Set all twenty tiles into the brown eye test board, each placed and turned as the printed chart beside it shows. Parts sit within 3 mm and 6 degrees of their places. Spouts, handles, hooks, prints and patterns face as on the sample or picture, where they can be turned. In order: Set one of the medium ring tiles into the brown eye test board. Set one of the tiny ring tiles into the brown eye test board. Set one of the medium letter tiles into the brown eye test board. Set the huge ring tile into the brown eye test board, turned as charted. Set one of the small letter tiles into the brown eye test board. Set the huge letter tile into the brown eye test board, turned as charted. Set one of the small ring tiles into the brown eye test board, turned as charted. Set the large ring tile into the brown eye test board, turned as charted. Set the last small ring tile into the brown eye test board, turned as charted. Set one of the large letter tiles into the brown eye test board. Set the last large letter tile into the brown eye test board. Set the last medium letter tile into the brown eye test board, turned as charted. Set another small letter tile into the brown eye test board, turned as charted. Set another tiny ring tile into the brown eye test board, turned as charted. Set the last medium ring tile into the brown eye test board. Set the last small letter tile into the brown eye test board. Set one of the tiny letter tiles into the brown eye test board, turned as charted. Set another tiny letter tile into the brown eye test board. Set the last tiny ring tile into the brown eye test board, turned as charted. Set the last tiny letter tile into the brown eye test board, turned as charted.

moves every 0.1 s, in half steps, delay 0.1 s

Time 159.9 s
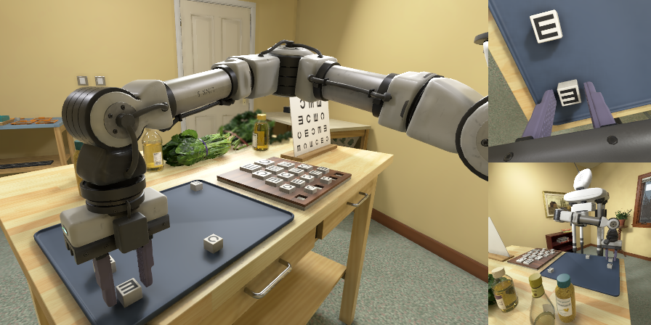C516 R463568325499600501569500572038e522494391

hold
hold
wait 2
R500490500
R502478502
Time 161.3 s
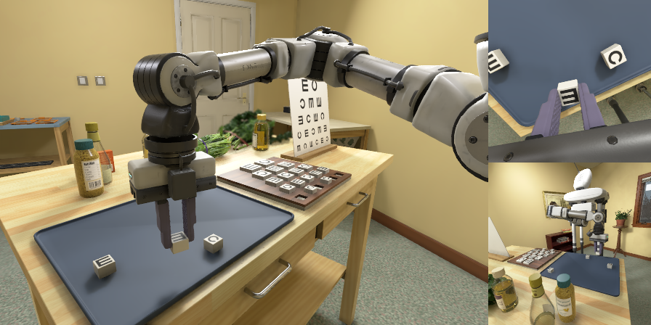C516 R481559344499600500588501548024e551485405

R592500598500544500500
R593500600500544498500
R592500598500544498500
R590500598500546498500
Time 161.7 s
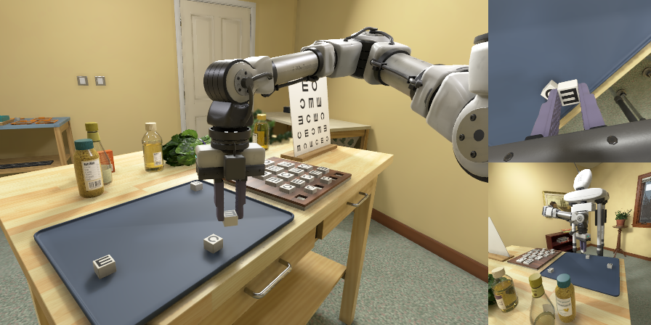C516 R500559364499600500598501519024e580484411

R590500598502546500500
R591500600502544500500
R593500600500544498500e627504469
R593500600500544498500e619510464
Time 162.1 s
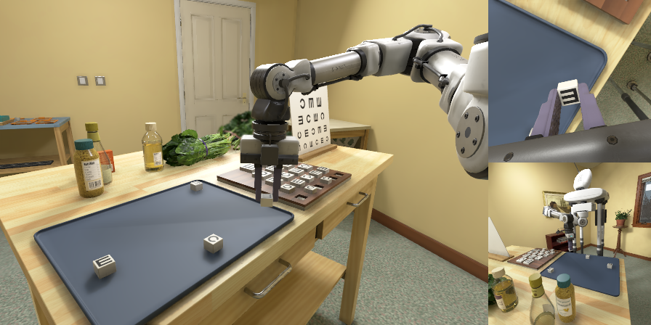C516 R518559384499600501599501488024e607483406

R591502600500544500500
R590502598502544500500
R590502598502544500500
R588504594500542498500
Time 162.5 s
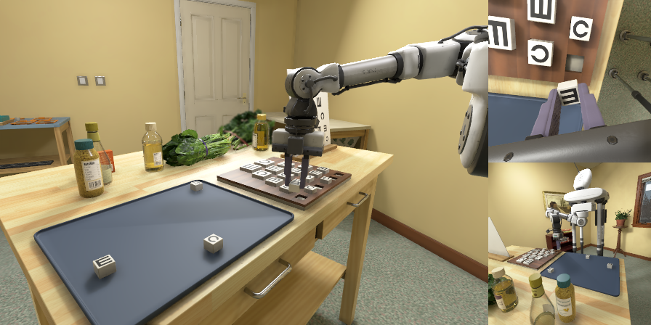C516 R537559404499600501591501458024e628485397

R577508585500538498500
R563510569500532500500
R540510546502520500500
R521508524502510500500
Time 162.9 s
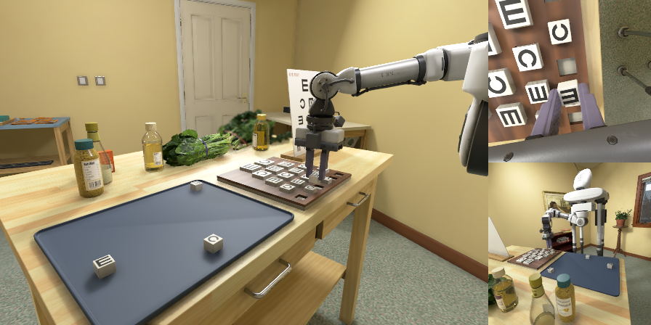C516 R552560420500600500578501437024e636486392

R507504509
R502500504500502500500
hold
hold
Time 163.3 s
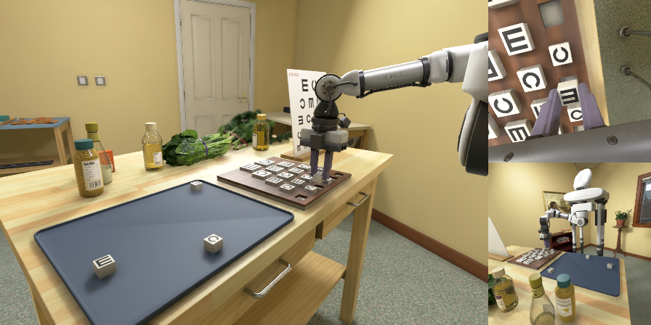C516 R553561422500600501576501435024e637486391

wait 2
R500512498
R500520498
R498524500
R498520500
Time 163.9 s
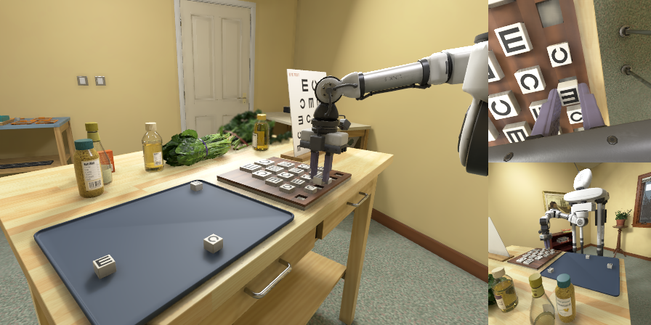C516 R553563422500600501576501435024e637487392

R500518500
R500514500
R500508500
hold
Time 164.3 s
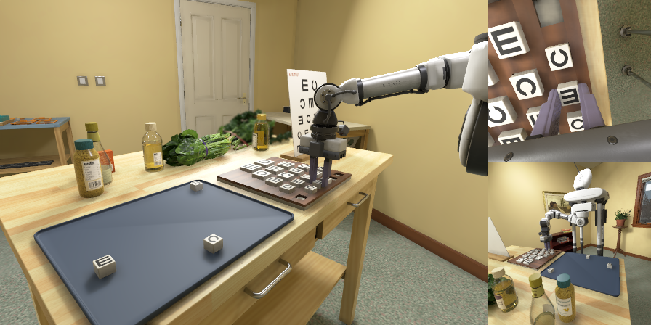C516 R553567422500600501576501435024e636489393

hold
R500500500500500500510
R500500500500500500508
hold
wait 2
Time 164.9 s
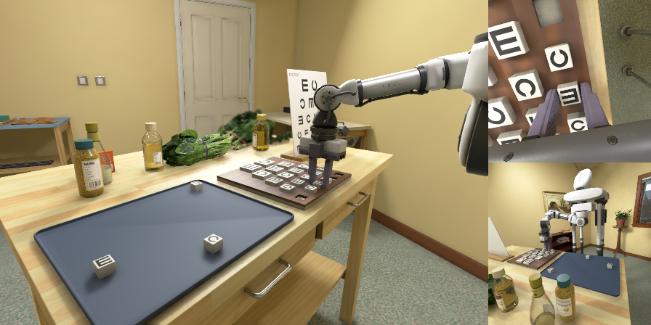C516 R553567422500600501576501435032e636489393

hold
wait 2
R500490500
R500478498500498500500e502496496
R495466495e500492496
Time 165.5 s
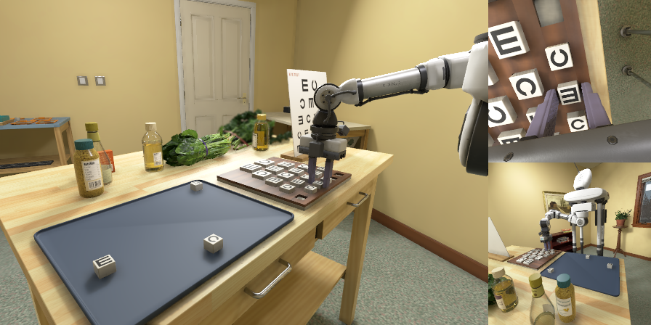C516 R553566422500600501576501435032e636488393

R487462490500494500507
R464470472500486500500
R442484453500474500500
R417496433500466500500
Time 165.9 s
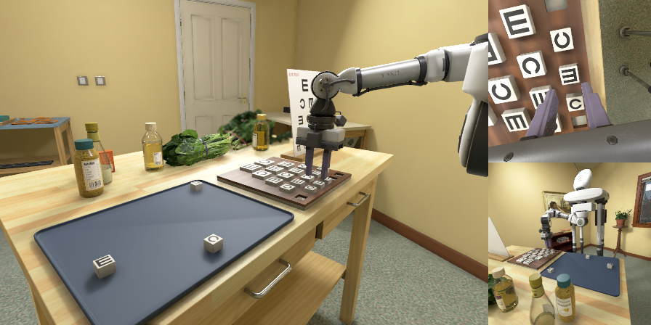C516 R547559417500600501582501443032e633486394

R402500421500460500500
R393500412500456500500
R391500410500454500500
R391500412500454500500
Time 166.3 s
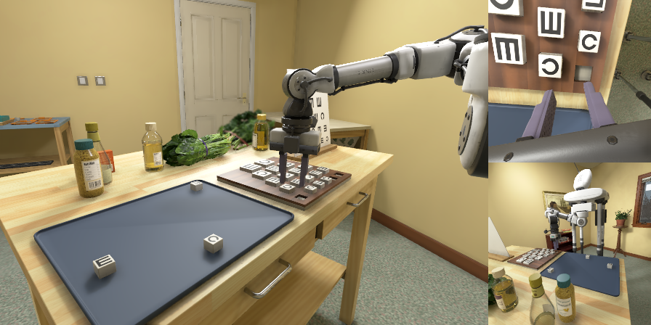C516 R526559400500600501595500469039e615484404

R391500412498454500500e374508543
R389500413498454500500e369512536
R389500413500456500500e362512525
R391500412500456500500
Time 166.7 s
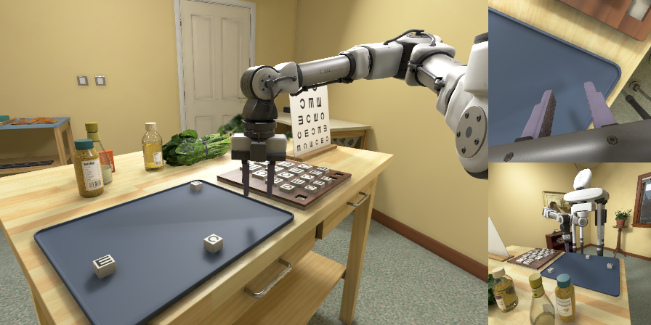C516 R504559382500600501600500500039e588486411

R391500412500456502500
R391500412498454502500
R389500413498454502500
R389500413500454500500
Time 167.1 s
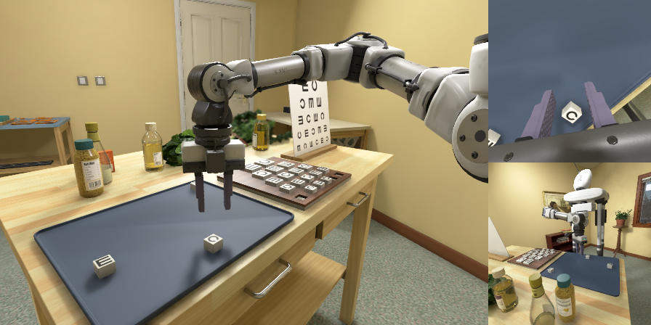C516 R482559364500600500595500531039e559488409

R391500412500456502500
R391502412500456502500
R393506416500456502500
R405510427500462502500
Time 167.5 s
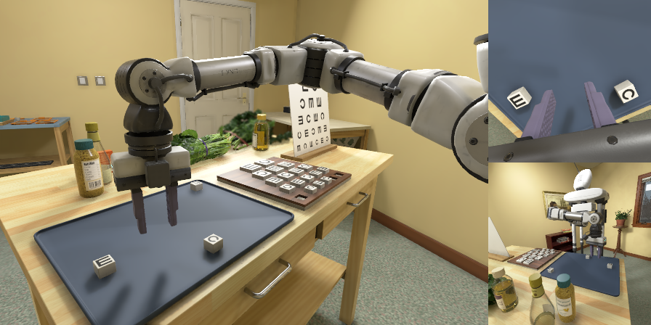C516 R460560347500600501581500559039e533491398

R424512441500468502500
R451510462500480502500
R474506481500490502500
R489504495
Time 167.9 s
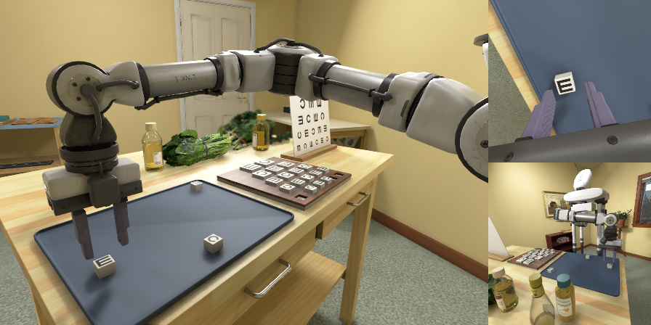C516 R449562338499600501571500571039e522494390

R496502500500498500500
hold
R500500500
hold
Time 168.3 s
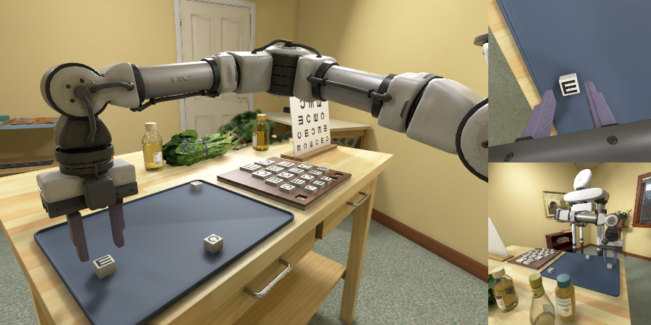C516 R448562338499600501570500572039e521494390

R500508500
R500522500
R500532500
R500532500
R500522500
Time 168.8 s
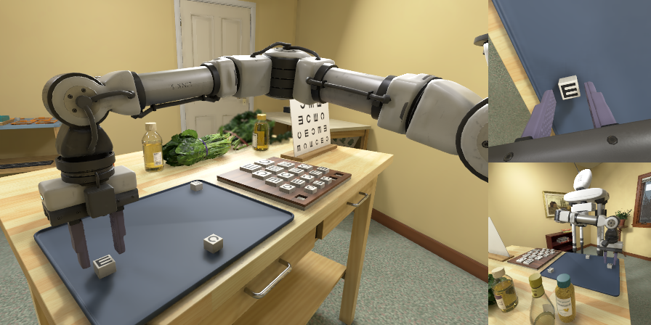C516 R448566338499600501570500572039e521497390

R500512500
hold
hold
R500500500498500500461
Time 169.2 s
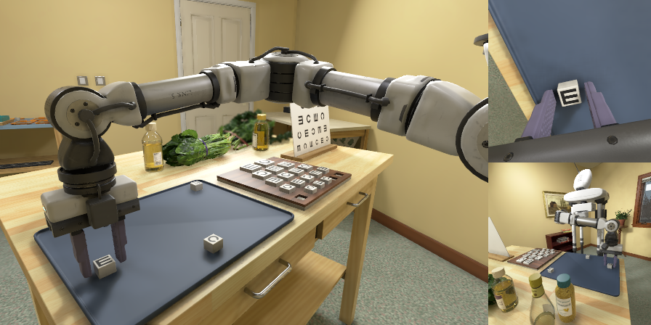C516 R448569338499600501570500572039e520497390

hold
R500500500500500500500
hold
hold
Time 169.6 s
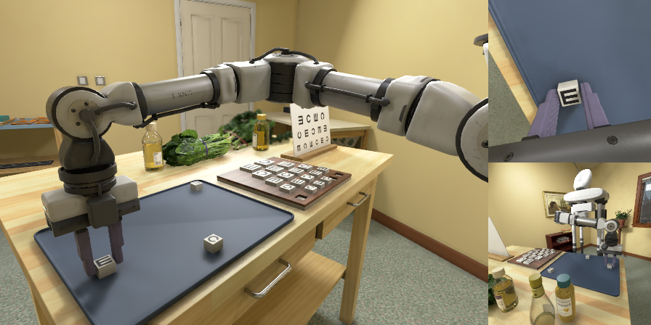C516 R448569337499600500570500572024e521498390

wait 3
R500490500
R502478502
R509464509
R522458519
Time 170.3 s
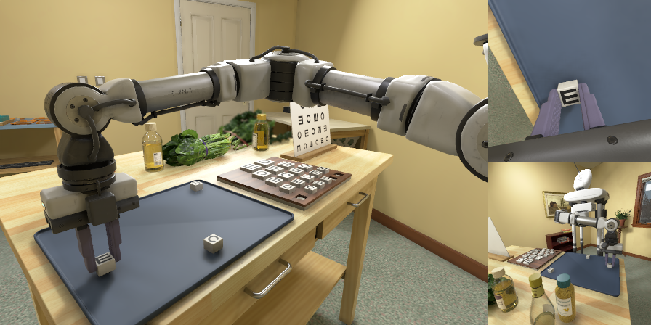C516 R448566338499600501570500572024e522496390

R545462537e549484536
R567470556
R585484572
R597494583500498498500
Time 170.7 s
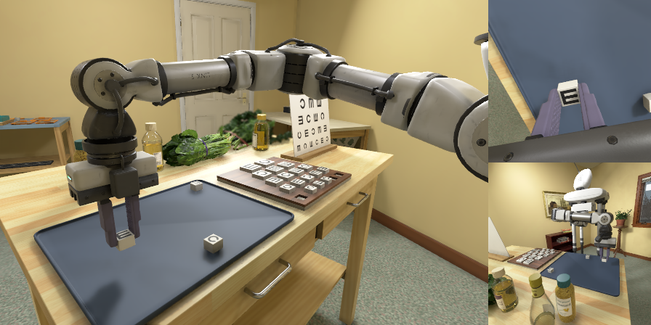C516 R458559346499600501570500572024e535492400

R603500584
R603500586500498498500
R603500586500498500500
R603500586
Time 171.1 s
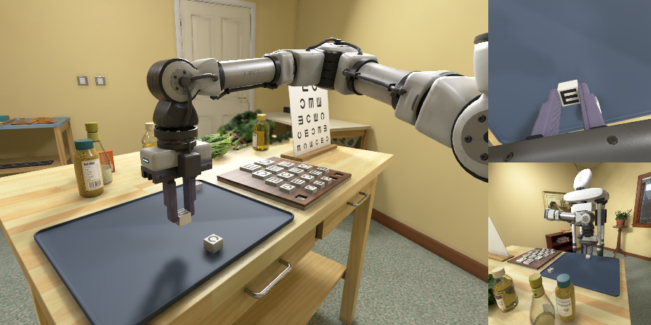C516 R478559363499600501569500572024e560491410

R603500586500498498500
R603500586500498498500
R601500585e633512502
R601500585
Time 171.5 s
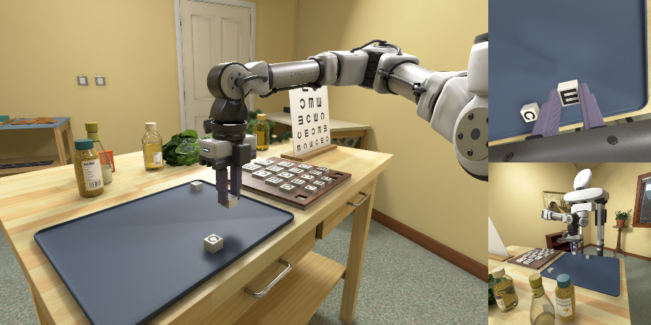C516 R499558381499600500568500573024e587491413

R601502587500498498500
R601500587
R601500587
R601500587502498500500
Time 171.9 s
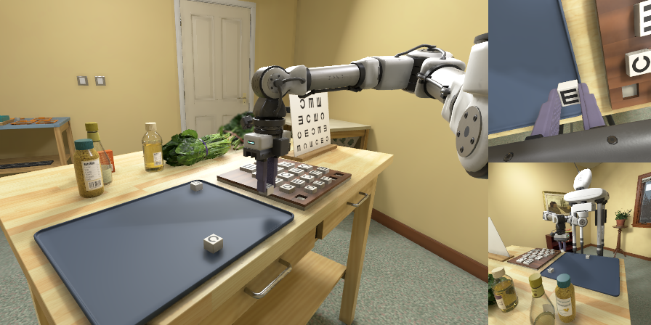C516 R520559398500600500567500574024e612493408

R601500587
R601500587
R601500587500498500500
R601500587
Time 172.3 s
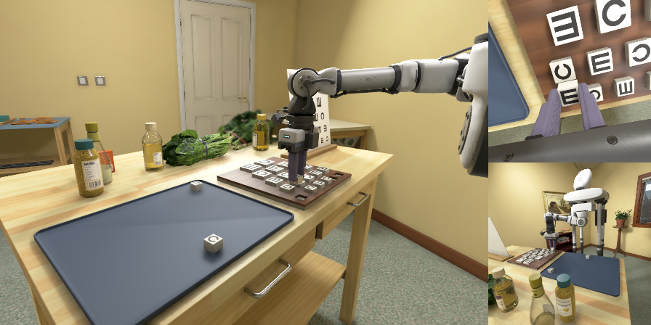C516 R540559416500600501567500575024e631496399

R601502585
R599506583e548520464
R585510574
R570510560502498500500
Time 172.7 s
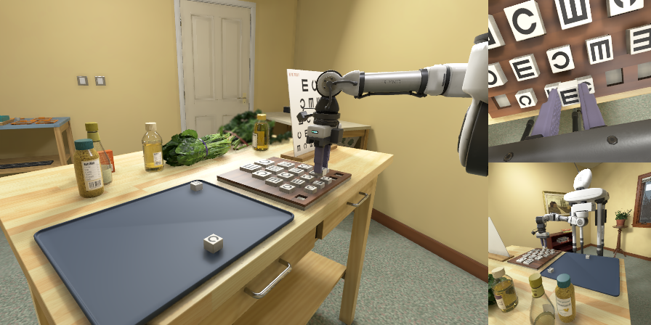C516 R560559433499600500566500575024e642499391

R545510539
R525508521
R509504509500500498500
hold
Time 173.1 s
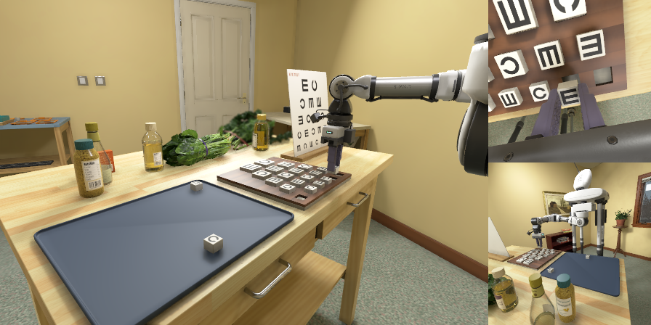C516 R569561440500600501565500576024e644501389

hold
hold
hold
R498510498
R498520498
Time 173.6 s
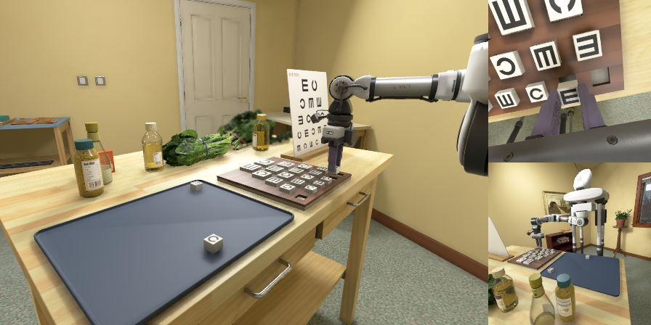C516 R569561440500600501565499576024e644501390

R498526498
R500522500
R500518500
R500514500
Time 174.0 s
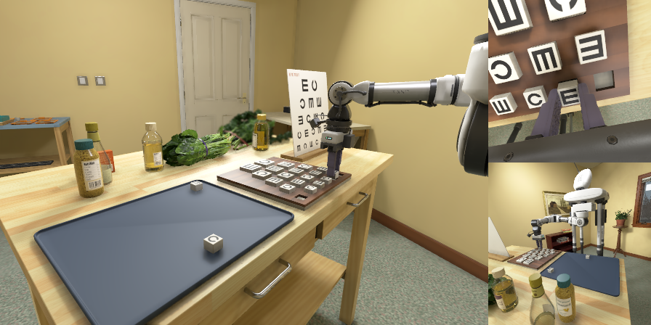C516 R569566440500600501565499576024e644503390

R500508500
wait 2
R500500500500500500510
R500500500500500500508
hold
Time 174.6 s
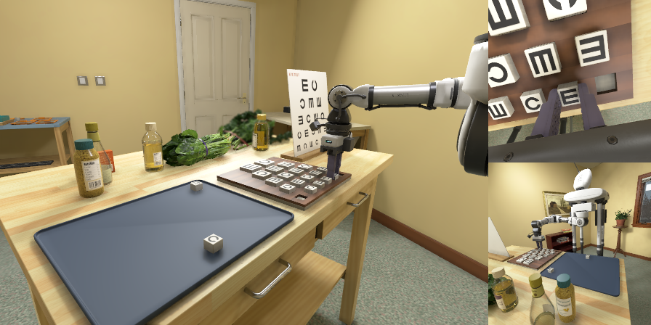C516 R569567440500600501565499576024e644503390

hold
hold
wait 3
R500490500
R500478500
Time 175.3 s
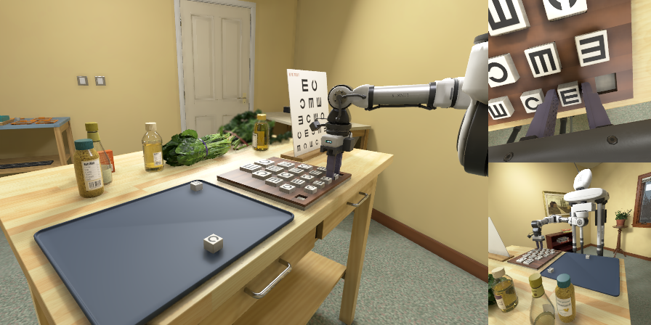C516 R569567440500600501565499576032e644503390

R495464495
R488462487500500500507
R470470467
R449484448
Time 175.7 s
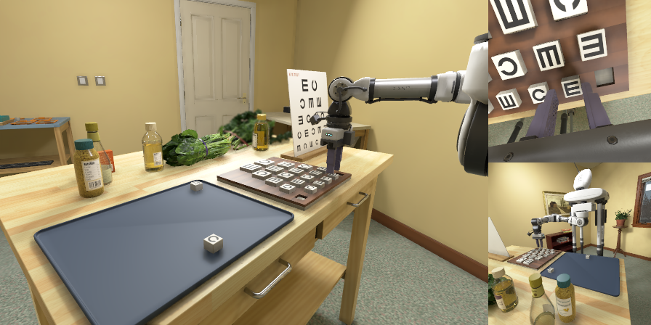C516 R567560438500600501565499576032e643499390

R428494424
R415498410
R407500400500498500500
R407500398
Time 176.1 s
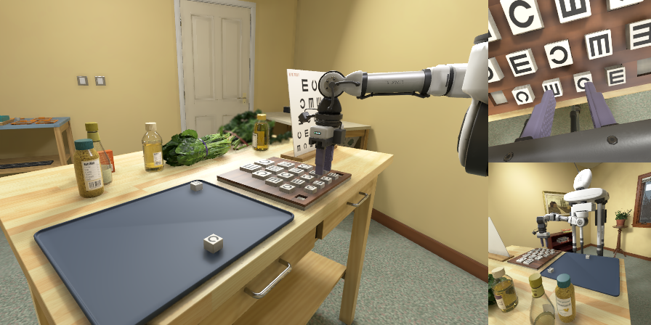C516 R552559422500600501565499576039e636496395

R407500398e433494546
R407500400
R405502401
R405500401
